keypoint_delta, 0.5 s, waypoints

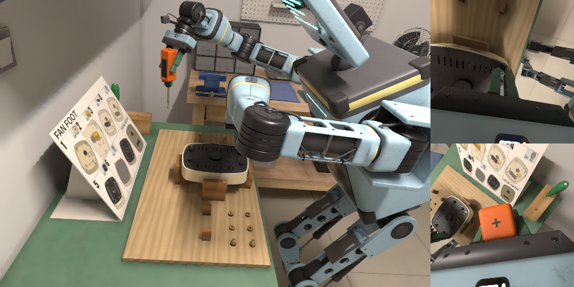R -136 346 1099, -34 84 -42, -77 0 64, 42. L 128 527 910, 1 100 9, 100 -1 2, 8. Base. Camera 1450, 5 50 86, 100 -9 0

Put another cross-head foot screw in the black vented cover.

R500499500493500506508500494 L500506500492500501508500501 B500500500
